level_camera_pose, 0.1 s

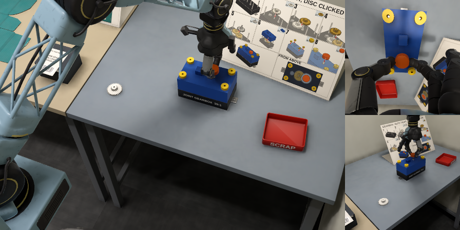R 59 1152 1034, 1 100 0, 39 0 92, 28, tips 0 -28 175, 30 106 171, 0 23 177, -30 98 175. Base. Camera 1291, -5 80 59, 100 6 0
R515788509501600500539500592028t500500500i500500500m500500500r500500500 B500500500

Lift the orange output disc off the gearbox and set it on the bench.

R516782500500600501563499578013t500534485i500495503m500452472r500498501
